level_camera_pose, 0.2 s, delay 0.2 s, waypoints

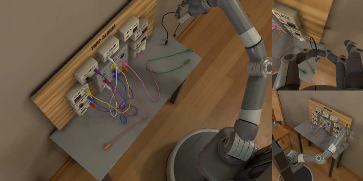R 242 1193 934, -62 74 24, 32 -4 95, 0, tips 0 -12 158, 30 94 177, 0 6 161, -30 94 176. Base. Camera 1490, 2 92 38, 100 -3 0
R561798484438574524532496595000t500500500i500500500m500500500r500500500 B500500500

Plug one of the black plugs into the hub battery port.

R558809474437574523531496595001t500505497i500501500m500490495
